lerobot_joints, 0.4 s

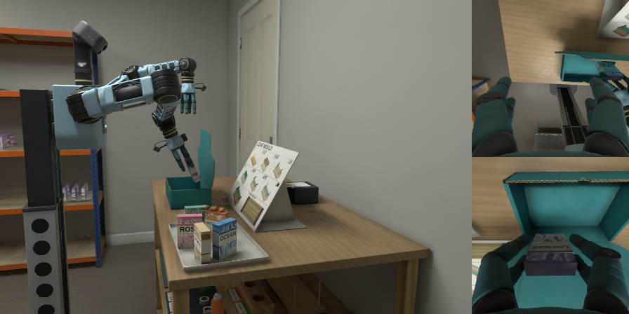R joints 107 25 -113 121 70 -73 13, 437 -46 170, 42 -2 -91, 5 100 0, 56, tips 19 -37 131, 19 36 131, -19 41 131, -19 -41 131. L joints 133 38 -116 83 -58 97 -51, 498 215 390, 0 0 -100, 0 -100 0, 112, tips 19 66 131, 19 -66 131, -19 -66 131, -19 66 131. Torso joints 782. Base. Camera 181 -1482 414, 31 94 -14, 95 -31 1
{"right_j1.pos": 107.4, "right_j2.pos": 24.9, "right_j3.pos": -112.9, "right_j4.pos": 120.9, "right_j5.pos": 70.4, "right_j6.pos": -72.7, "right_j7.pos": 12.9, "right_grip.pos": 50, "right_thumb_x.pos": 18.6, "right_thumb_y.pos": -36.6, "right_thumb_z.pos": 131.3, "right_index_x.pos": 18.6, "right_index_y.pos": 35.9, "right_index_z.pos": 131.3, "right_middle_x.pos": -18.6, "right_middle_y.pos": 41.0, "right_middle_z.pos": 131.1, "right_ring_x.pos": -18.6, "right_ring_y.pos": -40.9, "right_ring_z.pos": 131.1, "left_j1.pos": 133.0, "left_j2.pos": 38.3, "left_j3.pos": -115.5, "left_j4.pos": 83.3, "left_j5.pos": -58.2, "left_j6.pos": 97.2, "left_j7.pos": -50.5, "left_grip.pos": 100, "left_thumb_x.pos": 18.6, "left_thumb_y.pos": 66.1, "left_thumb_z.pos": 131.0, "left_index_x.pos": 18.6, "left_index_y.pos": -66.1, "left_index_z.pos": 131.0, "left_middle_x.pos": -18.6, "left_middle_y.pos": -66.1, "left_middle_z.pos": 131.0, "left_ring_x.pos": -18.6, "left_ring_y.pos": 66.1, "left_ring_z.pos": 131.0, "t1.pos": 782.1, "forward.pos": 0.0, "left.pos": 0.0, "turn_left.pos": 0.0}

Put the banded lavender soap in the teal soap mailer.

{"right_j1.pos": 100.3, "right_j2.pos": 20.6, "right_j3.pos": -118.8, "right_j4.pos": 111.7, "right_j5.pos": 62.5, "right_j6.pos": -66.4, "right_j7.pos": 13.1, "right_grip.pos": 51, "right_thumb_x.pos": 18.6, "right_thumb_y.pos": -36.8, "right_thumb_z.pos": 131.4, "right_index_x.pos": 18.6, "right_index_y.pos": 36.3, "right_index_z.pos": 131.3, "right_middle_x.pos": -18.6, "right_middle_y.pos": 4.0, "right_middle_z.pos": 122.1, "right_ring_x.pos": -18.6, "right_ring_y.pos": -4.9, "right_ring_z.pos": 122.1, "left_j1.pos": 132.9, "left_j2.pos": 38.3, "left_j3.pos": -115.5, "left_j4.pos": 83.4, "left_j5.pos": -58.3, "left_j6.pos": 97.2, "left_j7.pos": -50.5, "left_grip.pos": 100, "left_thumb_x.pos": 18.6, "left_thumb_y.pos": 66.1, "left_thumb_z.pos": 131.0, "left_index_x.pos": 18.6, "left_index_y.pos": -66.1, "left_index_z.pos": 131.0, "left_middle_x.pos": -18.6, "left_middle_y.pos": -66.1, "left_middle_z.pos": 131.0, "left_ring_x.pos": -18.6, "left_ring_y.pos": 66.1, "left_ring_z.pos": 131.0, "t1.pos": 782.5, "forward.pos": 0.0, "left.pos": 0.2, "turn_left.pos": 0.0}
